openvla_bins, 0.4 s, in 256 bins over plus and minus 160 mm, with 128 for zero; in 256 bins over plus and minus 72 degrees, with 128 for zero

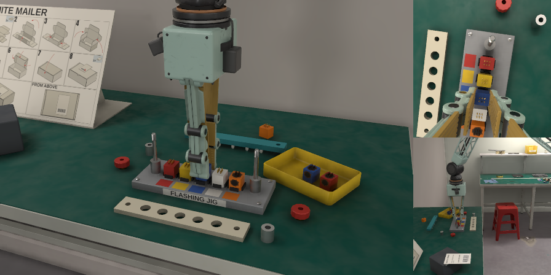R -6 41 766, 1 91 42, 36 -39 85, 24. Camera 416, -1 -91 -42

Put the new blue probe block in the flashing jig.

128 133 130 128 128 128 30
